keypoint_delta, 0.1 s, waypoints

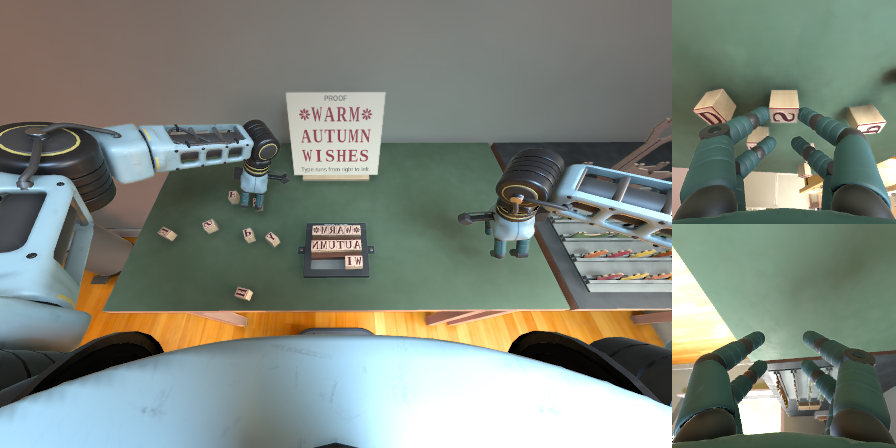R 380 468 222, 39 92 -4, 12 -1 99, 39, tips 18 -27 131, 19 27 131, -19 28 131, -19 -27 131. L -254 544 392, -39 92 -7, 17 0 -99, 26, tips 18 21 131, 19 -21 131, -19 -17 130, -19 16 130. Base. Head 0 60. Camera 586, 0 87 50, 100 0 0

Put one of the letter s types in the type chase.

R500500500500501496501500505t500500500i500501500m500500500r500500500 L504457498498499514503499485t500494499i500510497m500503499r500495499 B500500500 E505498
